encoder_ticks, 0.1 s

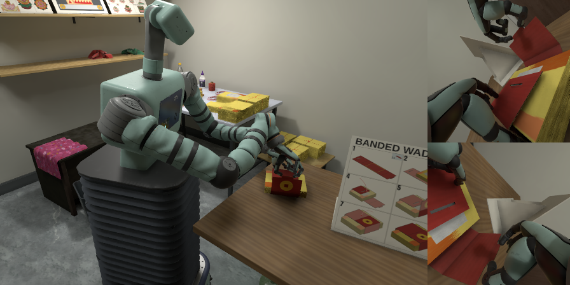R joints 72 8 -55 83 69 -146 109, 531 14 98, 2 -47 -88, 100 4 0, 22, tips 13 15 91, 14 61 92, 5 38 53. L joints 19 34 -21 114 32 -52 32, 529 159 29, 41 -18 -90, -82 36 -44, 48, tips 13 2 104, 12 -81 104, 5 -37 62. Torso joints 207. Base. Camera 493 -823 602, -24 87 -42, 96 27 1
2867,2138,1417,2992,2831,385,3292,22,13,15,91,14,61,92,5,38,53,2265,2434,1805,3347,2417,1453,2418,48,13,2,104,12,-81,104,5,-37,62,207,0,0,2048

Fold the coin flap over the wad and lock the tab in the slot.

2868,2138,1417,2992,2830,387,3291,22,14,14,91,14,62,92,5,38,53,2261,2429,1804,3341,2407,1466,2414,52,17,6,103,13,-80,104,5,-37,62,207,0,0,2048
